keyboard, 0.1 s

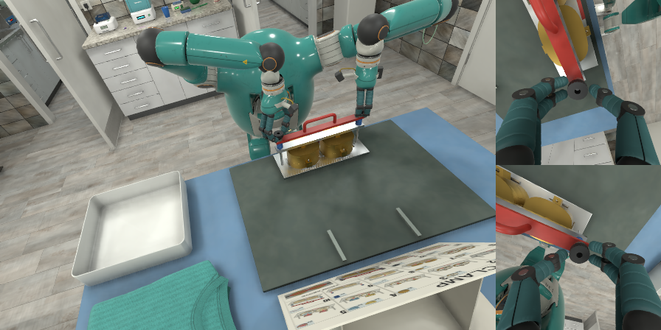R 0 521 653, -1 100 -1, -75 -1 -67, 31, tips 0 -25 145, 12 23 146, -12 24 147. L 261 522 717, -1 100 1, 17 -1 99, 31, tips 0 25 145, 12 -23 146, -12 -24 147. Base. Camera 686, -13 70 71, 98 18 0

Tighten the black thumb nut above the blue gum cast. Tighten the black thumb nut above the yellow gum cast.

R> q12 L> q12
